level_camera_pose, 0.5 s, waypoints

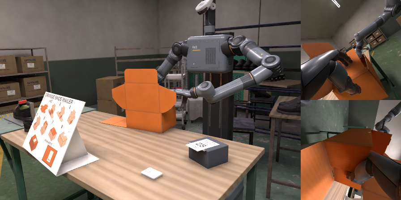R -117 390 1432, -39 59 -71, 88 1 -47, 0, tips 17 38 123, 24 54 124, 6 51 125, -13 49 120. L 122 315 1352, -52 81 26, 74 58 -35, 76, tips 17 0 123, 28 -93 124, 6 -93 124, -17 -93 121. Base. Camera 1239, -1 21 98, 100 4 0
R471598608461559429588501453000t500500500i500500500m500500500r500500500 L531579588448581526574558465076t500500500i500500500m500500500r500500500 B500500500

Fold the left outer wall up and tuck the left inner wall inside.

R470599608462558428588500453000t501512496i500493498m500494497r500498499 L518593588480597514584525451075i500499501r500499500
